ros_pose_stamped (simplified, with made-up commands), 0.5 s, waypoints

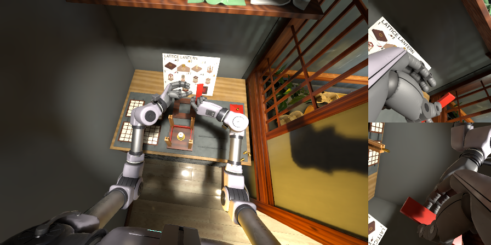R 563 -19 398, 88 37 -28, -35 93 11, 25, tips 15 26 124, 22 66 125, 5 66 125, -12 43 55, -28 40 50. L 566 36 463, 34 -94 -10, -91 -35 22, 27, tips 15 -26 124, 22 -67 125, 5 -68 125, -11 -40 66, -27 -38 59. Base. Camera 215 7 949, 36 5 -93, 13 -99 0
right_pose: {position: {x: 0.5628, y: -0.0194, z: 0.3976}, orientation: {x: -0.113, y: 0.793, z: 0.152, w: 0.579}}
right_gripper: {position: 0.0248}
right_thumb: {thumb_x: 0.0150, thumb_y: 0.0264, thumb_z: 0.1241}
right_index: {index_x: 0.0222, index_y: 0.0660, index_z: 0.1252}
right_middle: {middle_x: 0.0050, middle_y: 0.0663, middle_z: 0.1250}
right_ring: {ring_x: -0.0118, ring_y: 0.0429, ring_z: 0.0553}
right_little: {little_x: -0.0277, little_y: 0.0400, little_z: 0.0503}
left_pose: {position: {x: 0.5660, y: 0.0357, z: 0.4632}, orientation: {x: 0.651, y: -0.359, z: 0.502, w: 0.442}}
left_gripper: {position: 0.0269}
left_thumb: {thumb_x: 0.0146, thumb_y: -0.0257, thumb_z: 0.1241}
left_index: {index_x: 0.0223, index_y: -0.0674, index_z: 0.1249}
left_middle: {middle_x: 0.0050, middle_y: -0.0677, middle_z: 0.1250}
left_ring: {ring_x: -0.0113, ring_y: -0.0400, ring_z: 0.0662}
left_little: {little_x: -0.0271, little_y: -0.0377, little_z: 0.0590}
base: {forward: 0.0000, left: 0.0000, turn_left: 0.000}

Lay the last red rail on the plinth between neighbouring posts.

right_pose: {position: {x: 0.5677, y: -0.0105, z: 0.4166}, orientation: {x: -0.101, y: 0.774, z: 0.150, w: 0.607}}
right_gripper: {position: 0.0100}
right_thumb: {thumb_x: 0.0172, thumb_y: 0.0461, thumb_z: 0.1185}
right_index: {index_x: 0.0212, index_y: 0.0558, index_z: 0.1223}
right_middle: {middle_x: 0.0050, middle_y: 0.0576, middle_z: 0.1221}
right_ring: {ring_x: -0.0116, ring_y: 0.0424, ring_z: 0.0557}
right_little: {little_x: -0.0274, little_y: 0.0396, little_z: 0.0507}
left_pose: {position: {x: 0.5658, y: 0.0357, z: 0.4631}, orientation: {x: 0.651, y: -0.359, z: 0.502, w: 0.442}}
left_gripper: {position: 0.0267}
left_thumb: {thumb_x: 0.0147, thumb_y: -0.0258, thumb_z: 0.1238}
left_index: {index_x: 0.0219, index_y: -0.0675, index_z: 0.1249}
left_middle: {middle_x: 0.0050, middle_y: -0.0678, middle_z: 0.1250}
left_ring: {ring_x: -0.0114, ring_y: -0.0401, ring_z: 0.0656}
left_little: {little_x: -0.0274, little_y: -0.0380, little_z: 0.0589}
base: {forward: 0.0000, left: -0.0001, turn_left: 0.000}
